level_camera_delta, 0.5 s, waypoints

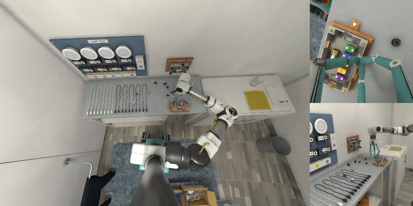R 202 982 396, -3 99 -12, 10 12 99, 1, tips 0 -12 198, 5 1 198, -4 3 199. Base. Camera 1041, 0 94 34, 100 0 0

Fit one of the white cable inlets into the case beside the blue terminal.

R508482524504500499499t500503499i493498498m506496497 B500500500
